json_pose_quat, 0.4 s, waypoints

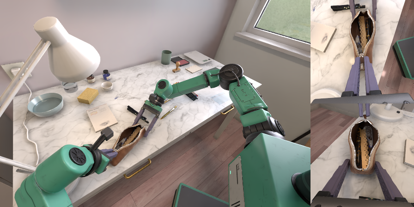R 503 -142 14, 19 78 -59, 97 -23 0, 61. L 535 17 61, 3 -57 -82, -98 13 -13, 9. Camera 341 197 539, 21 -70 -68, -93 -36 8
{"right": {"position": [0.503, -0.142, 0.014], "rotation": [0.278, -0.701, -0.553, -0.354], "gripper": 0.061}, "left": {"position": [0.535, 0.017, 0.061], "rotation": [0.179, 0.613, -0.731, 0.240], "gripper": 0.009}}

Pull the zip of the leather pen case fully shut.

{"right": {"position": [0.503, -0.141, 0.013], "rotation": [0.277, -0.704, -0.553, -0.350], "gripper": 0.051}, "left": {"position": [0.534, 0.015, 0.061], "rotation": [0.179, 0.610, -0.734, 0.238], "gripper": 0.000}}
